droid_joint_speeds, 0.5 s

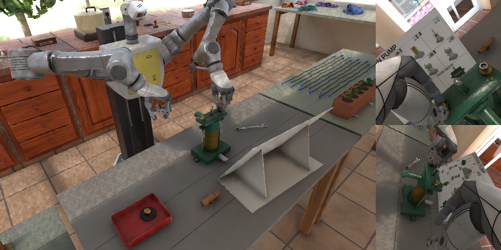R joints 106 82 -86 114 120 -54 -8, 597 -225 265, 0 0 -100, 51 86 0, 11, tips 15 31 134, 16 70 135, 7 47 80, -11 43 71. L joints 129 47 -119 114 79 -45 89, 659 36 221, 0 1 -100, -99 16 1, 0, tips 17 -38 134, 18 -62 136, 7 -48 70, -11 -45 61. Torso joints 595. Base. Camera 1269 -652 765, -63 53 -57, 65 76 -3

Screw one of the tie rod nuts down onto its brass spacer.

[0.00, 0.00, 0.00, 0.00, 0.00, 0.00, 0.00, 0.89, 0.000, 0.000, 0.000, 0.000, 0.000, 0.000, 0.000, 0.000, 0.000, 0.000, 0.000, 0.000, -0.62, 0.22, 0.86, -0.37, 1.14, 0.01, -2.77, 1.00, 0.000, 0.000, 0.000, 0.000, 0.000, 0.000, 0.000, -0.002, -0.002, 0.000, -0.002, -0.001, 0.000, 0.000, 0.000, 0.000]
